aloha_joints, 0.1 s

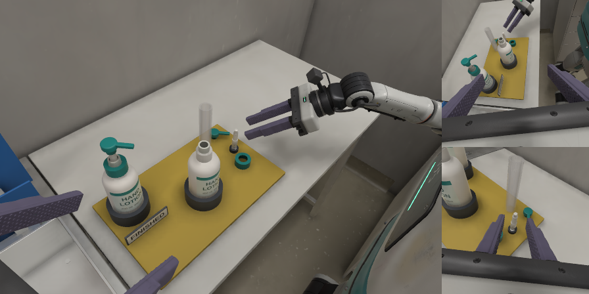R joints 17 50 -27 129 -137 55 15, 498 -144 107, 66 48 -57, 59 -81 0, 44. L joints 14 79 20 109 131 -92 133, 368 294 323, 19 -75 -63, -98 -20 -5, 128. Torso joints 337. Base. Camera 196 332 627, 44 -52 -73, -73 -68 5
[0.238, 1.370, 0.348, 1.903, 2.282, -1.599, 2.314, 1.00, 0.289, 0.875, -0.477, 2.255, -2.390, 0.964, 0.258, 0.34, 0.337, 0.000, 0.000, 0.000]

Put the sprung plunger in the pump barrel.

[0.238, 1.372, 0.346, 1.902, 2.283, -1.598, 2.313, 1.00, 0.301, 0.854, -0.492, 2.235, -2.402, 0.964, 0.251, 0.34, 0.337, 0.000, 0.000, 0.000]
